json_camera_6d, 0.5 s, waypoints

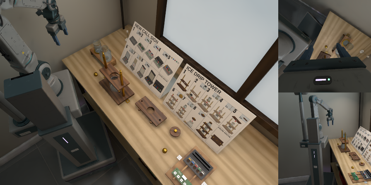R -443 -314 1154, 1 53 84, 31 -81 51, 80. Base. Camera 1095, -1 -54 -84
{"arm": {"position": [-0.443, -0.314, 1.154], "rotation": [-0.952, -0.254, 0.172, 0.306, -0.806, 0.507], "gripper": 0.080}, "base": [0.000, 0.000, 0.000]}

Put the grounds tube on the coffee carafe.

{"arm": {"position": [-0.442, -0.314, 1.154], "rotation": [-0.952, -0.254, 0.171, 0.306, -0.806, 0.506], "gripper": 0.080}, "base": [0.021, 0.001, 0.059]}
